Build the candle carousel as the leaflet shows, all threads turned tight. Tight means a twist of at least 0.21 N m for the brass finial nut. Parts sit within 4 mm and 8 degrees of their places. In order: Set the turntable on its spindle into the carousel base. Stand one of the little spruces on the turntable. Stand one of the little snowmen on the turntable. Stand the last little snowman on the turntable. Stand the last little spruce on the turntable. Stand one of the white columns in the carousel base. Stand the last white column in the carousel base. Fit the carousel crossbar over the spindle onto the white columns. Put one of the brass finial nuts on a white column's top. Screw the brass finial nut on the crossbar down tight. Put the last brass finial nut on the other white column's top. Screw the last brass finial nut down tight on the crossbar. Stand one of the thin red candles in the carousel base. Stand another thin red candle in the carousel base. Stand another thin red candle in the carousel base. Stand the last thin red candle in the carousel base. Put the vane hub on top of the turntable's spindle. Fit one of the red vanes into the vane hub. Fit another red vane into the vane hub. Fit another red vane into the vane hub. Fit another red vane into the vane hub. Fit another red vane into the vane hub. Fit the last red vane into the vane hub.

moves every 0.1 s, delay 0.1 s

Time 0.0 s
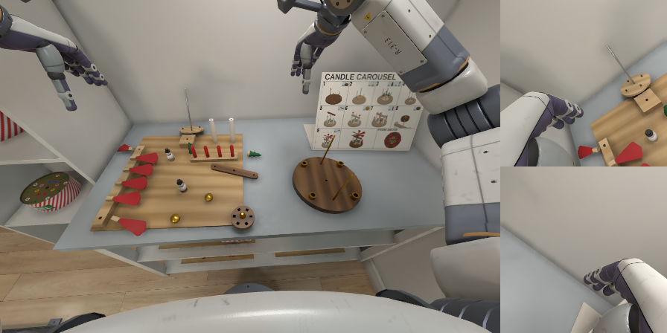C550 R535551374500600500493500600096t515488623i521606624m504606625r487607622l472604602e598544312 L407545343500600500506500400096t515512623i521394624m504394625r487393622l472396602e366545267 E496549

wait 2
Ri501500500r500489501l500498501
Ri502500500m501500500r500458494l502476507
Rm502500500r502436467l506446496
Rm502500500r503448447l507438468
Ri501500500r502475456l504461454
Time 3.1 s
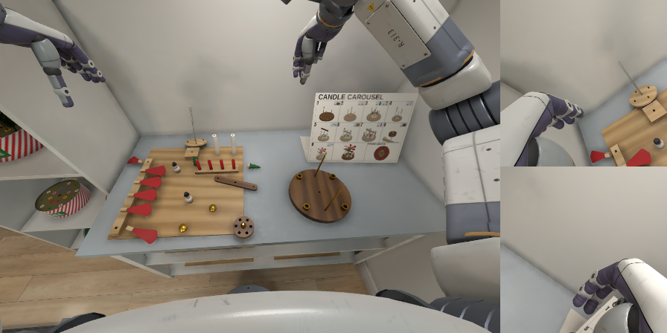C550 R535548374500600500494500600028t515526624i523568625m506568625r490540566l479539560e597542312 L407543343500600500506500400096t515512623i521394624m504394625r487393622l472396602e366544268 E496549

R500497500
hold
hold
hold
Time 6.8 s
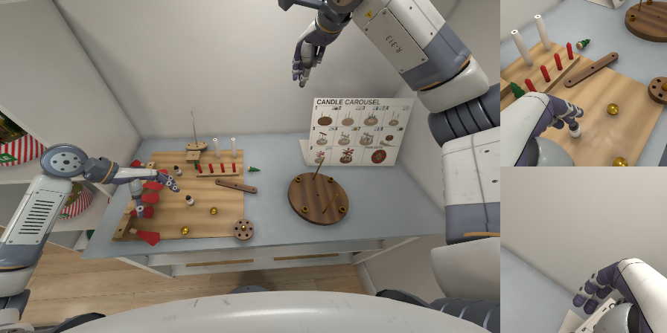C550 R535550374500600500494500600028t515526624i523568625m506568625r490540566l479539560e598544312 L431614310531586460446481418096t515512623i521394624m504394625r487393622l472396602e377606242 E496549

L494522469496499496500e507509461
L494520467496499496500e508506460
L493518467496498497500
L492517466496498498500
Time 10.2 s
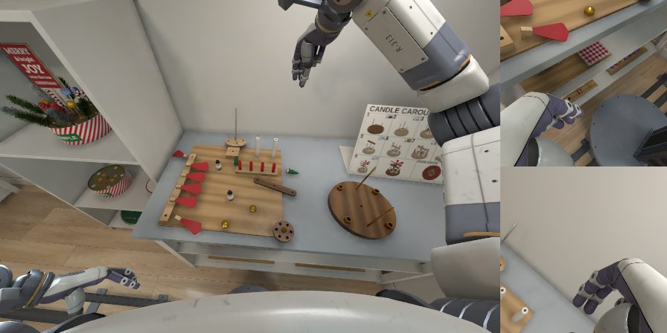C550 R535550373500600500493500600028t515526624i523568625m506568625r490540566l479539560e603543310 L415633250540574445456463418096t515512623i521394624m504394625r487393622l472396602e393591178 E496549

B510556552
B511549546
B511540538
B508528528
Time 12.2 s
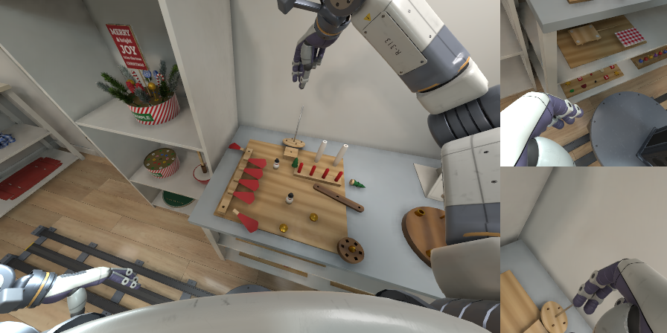C550 R535551373500600500494500600028t515526624i523568625m506568625r490540566l479539560e598543312 L415635250540573445456463418096t515512623i521394624m504394625r487393622l472396602e390590176 E496549

R499522500e500521500 L500522500e500522500
R500521500e500522500 L500521500e500522500
R500520500e500521500 L500519500e500521500
R500515500e498518501 L500515500e499520500
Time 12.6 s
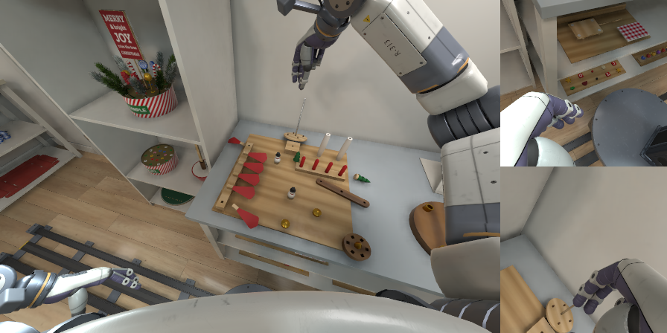C550 R535551374500600500494500600028t515526624i523568625m506568625r490540566l479539560e598543312 L415635250540574445456463418096t515512623i521394624m504394625r487393622l472396602e391590176 E496549

R500508500 L500508500e499513500
hold
L500500500
hold
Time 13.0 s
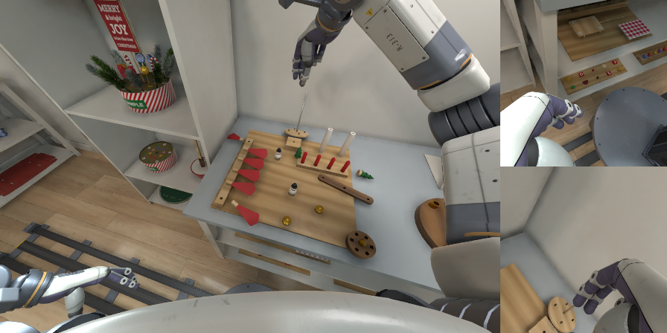C550 R535549373500600500494500600028t515526624i523568625m506568625r490540566l479539560e598543312 L415633250540574445456463418096t515512623i521394624m504394625r487393622l472396602e390591176 E496549

hold
hold
E494501
E473503
E441506
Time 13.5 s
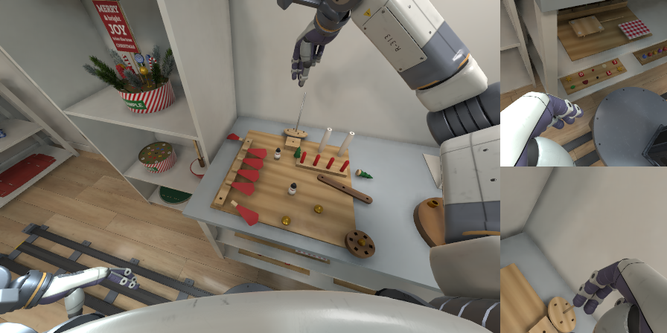C550 R533550374500600500492500600028t515526624i523568625m506568625r490540566l479539560e597543313 L415633249541574446457463418096t515512623i521394624m504394625r487393622l472396602e391591175 E496550

E406509
E379512
E364514
E365514
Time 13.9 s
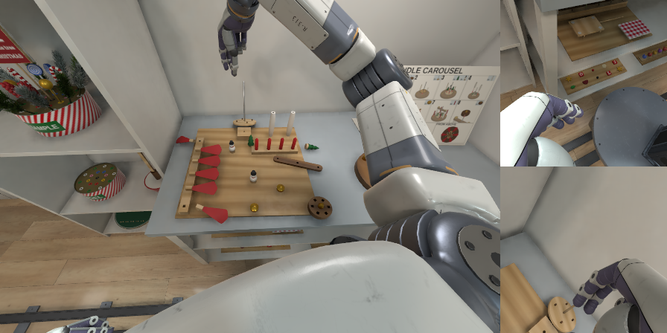C552 R475549376500600500455500589028t515526624i523568625m506568625r490540566l479539560e557543345 L414632216558574466492463407096t515512623i521394624m504394625r487393622l472396602e421590138 E473552

E381512
E409509
E446505
hold
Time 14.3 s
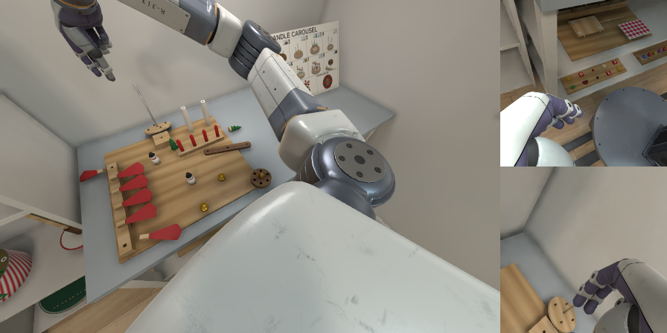C555 R410548348500600500418500557028t515526624i523568625m506568625r490540566l479539560e497542359 L431631178568574497536463414096t515512623i521394624m504394625r487393622l472396602e473589113 E445555

hold
hold
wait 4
R499500499
R497501497498500502500
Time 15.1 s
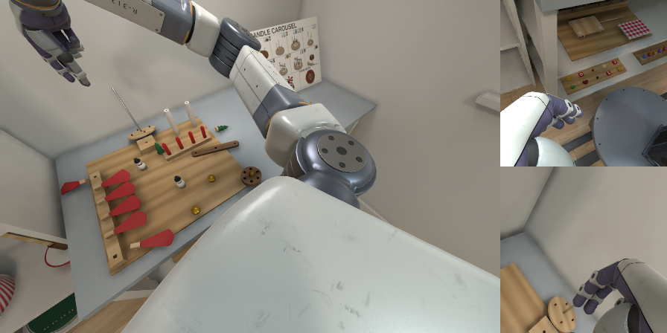C555 R403548343500600500415500553028t515526624i523568625m506568625r490540566l479539560e490542359 L434631174568574501541463417096t515512623i521394624m504394625r487393622l472396602e480589112 E442555

R494503495495500503500
R491504492493500504500e501505501
R488504488491500506500e502502501
R486505485488500507500e501506501
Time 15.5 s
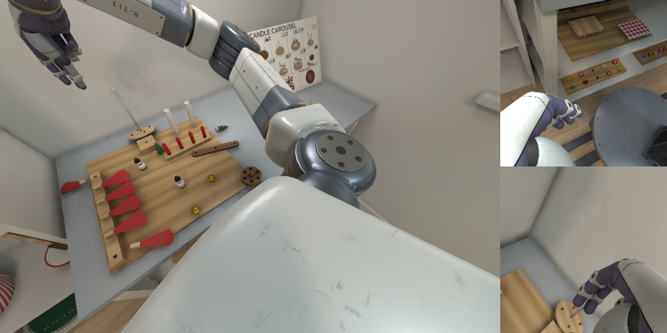C555 R400549340495600493415500553028t515526624i523568625m506568625r490540566l479539560e490543359 L434632174568574501541463417096t515512623i521394624m504394625r487393622l472396602e480589111 E442555

R485505482485500509500e500510501
R483505479482500510500e500511501
R481504477480501510500e501511501
R480502475477501511500e501512501
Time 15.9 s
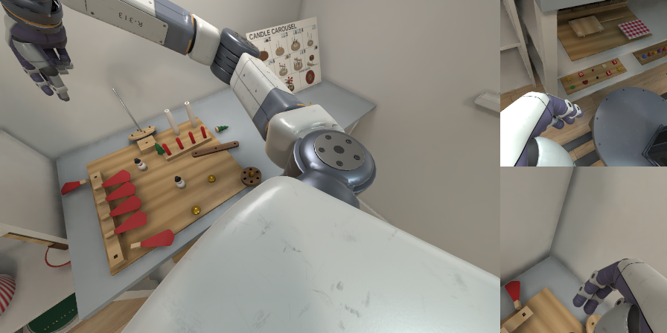C555 R394551333485596474415501553028t515526624i523568625m506568625r490540566l479539560e490546360 L434632174568574501541463417096t515512623i521394624m504394625r487393622l472396602e480589112 E442555

R481498472473502511500e503514501
R482496472469503511500e502515501
R482492473466504511500e502514501
R482488475463504510500e504517501
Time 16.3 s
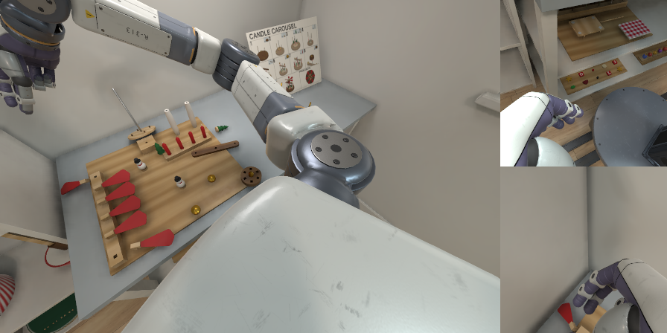C555 R386550321471576443416508553028t515526624i523568625m506568625r490540566l479539560e490551360 L434632174568574501541463417096t515512623i521394624m504394625r487393622l472396602e480589112 E442555

R484484478460505509500e502518500
R486479483457505509500e503518500
R488477490455506508500e504519500
R489474500452506507500e506520500
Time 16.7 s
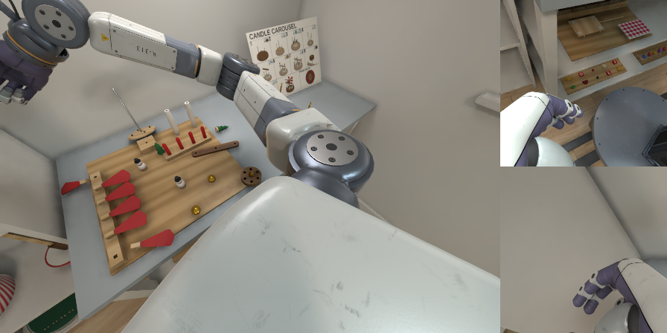C555 R378541310458530414417526549028t515526624i523568625m506568625r490540566l479539560e491558360 L434632174568574501541463417096t515512623i521394624m504394625r487393622l472396602e480589112 E442555

R491474509449506506500e505521499
R493474518446506506500e506520499
R496475524445505506500e505521498
R499477530446504507500
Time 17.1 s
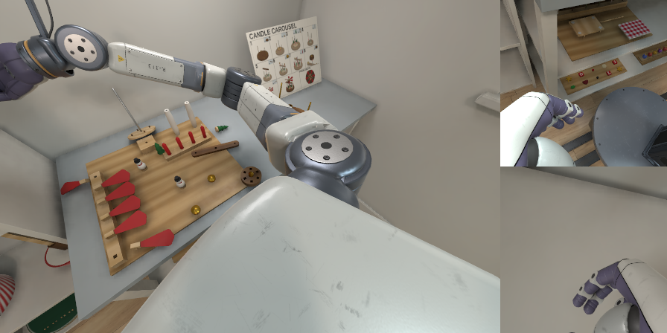C555 R374528313451463421418549529028t515526624i523568625m506568625r490540566l479539560e493566360 L434631174568574501541463417096t515512623i521394624m504394625r487393622l472396602e480589112 E442555

R502482536444504507500
R505489543444504508500
R507499550443504508500e503521494
R509507556442504509500e502521493
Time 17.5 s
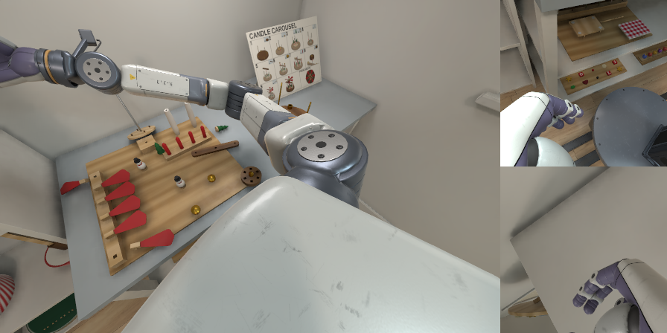C555 R375518330454415474413550493028t515526624i523568625m506568625r490540566l479539560e494574358 L434631174568574501541463417096t515512623i521394624m504394625r487393622l472396602e480589112 E442555

R512505556437501511500e499515494
R512495549430494514500e490508493
R509486537428488517500e484498494
R506487525430485518500e481493494
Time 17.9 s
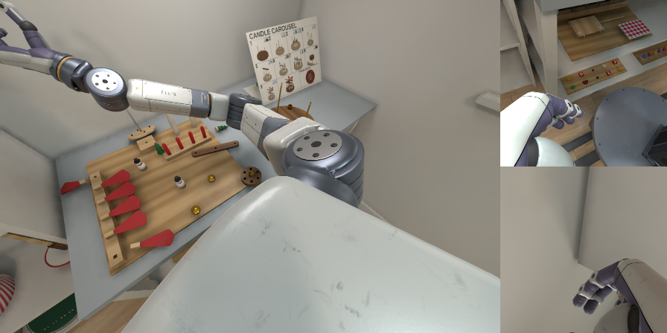C555 R380519357466429562410506458028t515525624i523568625m506569625r490540566l479539560e492580355 L434631174568574501541463417096t515512623i521394624m504394625r487393622l472396602e480589111 E442555

R503494514432484518500e481492494
R500502505434485517500e481492493
R498508496437486515500e483493493
R497517490440489511500e486492495
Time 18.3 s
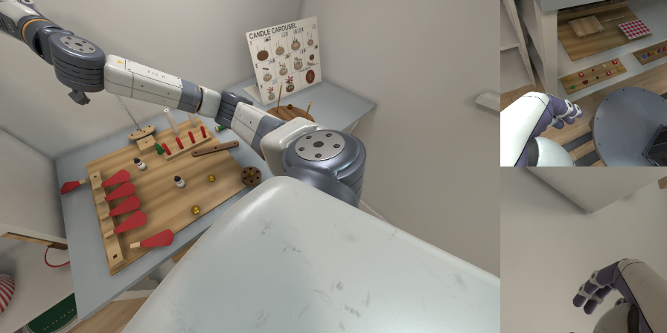C555 R381520364460490591423449461028t515525624i523568625m506569625r490540566l479539560e486577353 L434631174568574501541463417096t515512623i521394624m504394625r487393622l472396602e480589112 E442555

R497534492444495505500e492492498
R500554500449502498500e499493502
R506569509455509492500e506495505
R514573513460515489500e509495507
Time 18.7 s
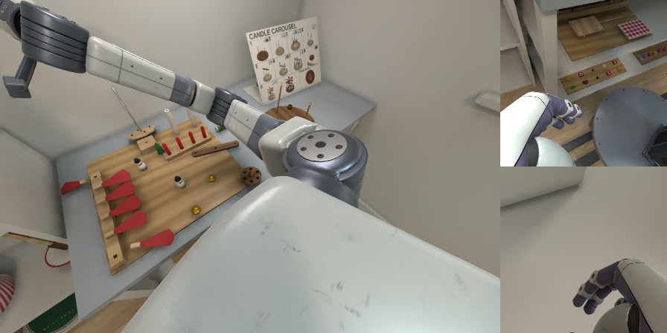C555 R379536361452554569431428507028t515526624i523568625m506569625r490540566l479539560e483575352 L434632174568574501541463417096t515512623i521394624m504394625r487393622l472396602e480589112 E442555

R520569511464518488500e509494507
R524561509469519488500e508495506
R526552507474519489500e507496505
R527546506478520489500e508496505
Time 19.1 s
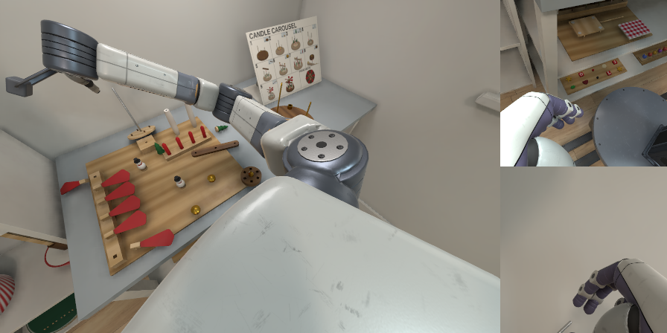C555 R388565364476589539429456555028t515525624i523568625m506569625r490540566l479539560e487573355 L434631174568574501541463417096t515512623i521394624m504394625r487393622l472396602e480589112 E442555

R527538504482519490500e506496504
R525531502485517491500e505497503
R522525501488515492500e505497503
R519519501491512493500e503498502
